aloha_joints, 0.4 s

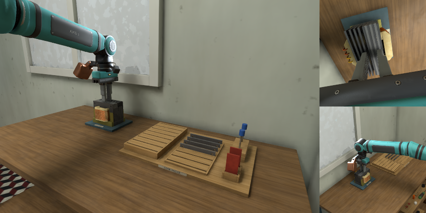R joints 14 15 84 0 81 -81, 791 -181 129, 0 0 -100, -92 40 0, 20. Camera -12 -509 324, 96 10 -27, 11 -99 1
[0.244, 0.268, 1.467, 0.002, 1.408, -1.405, 0.18]

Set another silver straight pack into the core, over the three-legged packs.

[0.342, 0.236, 1.489, 0.002, 1.417, -1.503, 0.18]
